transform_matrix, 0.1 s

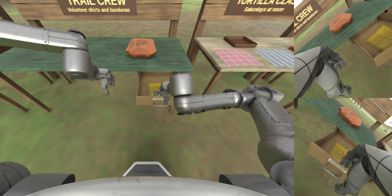R 500 -95 873, 0 0 -100, 100 7 0, 55, tips 13 15 134, 25 86 136, 7 86 135, -11 87 131. L 524 205 933, 0 0 -100, -100 2 0, 55, tips 13 -15 134, 25 -86 135, 6 -86 136, -11 -87 131. Base. Head 0 50. Camera 132 1 1317, 64 0 -77, 0 -100 0
right matrix: -0.069 0.998 0.001 0.500 0.998 0.069 -0.001 -0.095 -0.001 0.001 -1.000 0.873; gripper: 0.055; thumb: 0.013 0.015 0.134; index: 0.025 0.086 0.136; middle: 0.007 0.086 0.135; ring: -0.011 0.087 0.131
left matrix: -0.020 -1.000 -0.002 0.524 -1.000 0.020 -0.002 0.205 0.003 0.002 -1.000 0.933; gripper: 0.055; thumb: 0.013 -0.015 0.134; index: 0.025 -0.086 0.135; middle: 0.006 -0.086 0.136; ring: -0.011 -0.087 0.131
base: 0.000 0.000 0.000
head: 0.001 0.872

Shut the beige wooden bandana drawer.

right matrix: -0.069 0.998 -0.001 0.500 0.998 0.069 0.000 -0.095 0.000 -0.001 -1.000 0.869; gripper: 0.056; middle: 0.007 0.087 0.135
left matrix: -0.020 -1.000 -0.004 0.525 -1.000 0.020 -0.002 0.205 0.002 0.004 -1.000 0.929; thumb: 0.012 -0.015 0.134; middle: 0.007 -0.087 0.135
